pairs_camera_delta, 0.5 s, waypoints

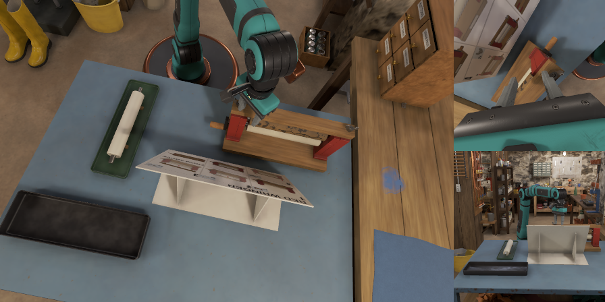R 62 -104 673, -10 36 93, -61 -76 23, 50. Camera 805, 10 -36 -93

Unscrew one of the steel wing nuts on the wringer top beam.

position x=-6 y=-38 z=+13 rotation rx=-0.2 ry=+0.3 rz=-0.1 grip=-1
